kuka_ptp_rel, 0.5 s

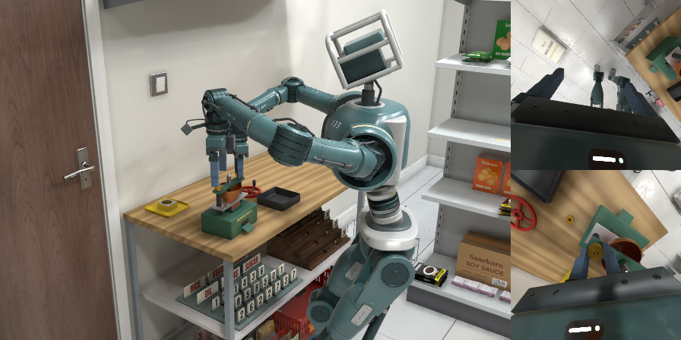R joints 101 46 -105 105 -85 81 -144, 451 -201 192, 0 0 -100, -36 93 0, 26. L joints 121 50 -103 100 112 -97 50, 442 237 354, 0 0 -100, 0 -100 0, 110. Torso joints 413. Base. Camera 181 1635 904, 11 -93 -35, -99 -11 0

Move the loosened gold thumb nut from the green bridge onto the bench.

R: PTP_REL {A1 3.18, A2 7.48, A3 -2.86, A4 13.34, A5 -1.22, A6 -0.85, A7 50.10}
R: GRIP(0.0)
L: PTP_REL {A1 0.01, A2 -0.10, A3 0.02, A4 -0.20, A5 0.05, A6 -0.08, A7 -0.08}
SET_torso({t1 -0.8})
